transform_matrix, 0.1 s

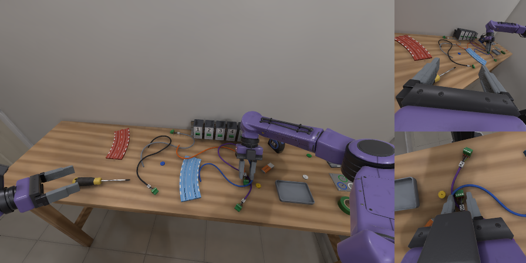R 455 -314 828, -51 20 -83, 36 93 0, 31. L 530 280 941, 38 -90 -22, -89 -42 20, 94. Base. Camera 132 -23 1414, 72 -20 -67, -27 -96 0
right matrix: -0.779 0.358 -0.515 0.455 0.298 0.934 0.200 -0.314 0.552 0.002 -0.834 0.828; gripper: 0.031
left matrix: 0.270 -0.885 0.379 0.530 -0.123 -0.422 -0.898 0.280 0.955 0.195 -0.223 0.941; gripper: 0.094
base: 0.000 0.000 0.000

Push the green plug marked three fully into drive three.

right matrix: -0.778 0.360 -0.514 0.451 0.299 0.933 0.201 -0.313 0.552 0.003 -0.834 0.826
left matrix: 0.269 -0.885 0.380 0.530 -0.123 -0.422 -0.898 0.280 0.955 0.195 -0.223 0.941
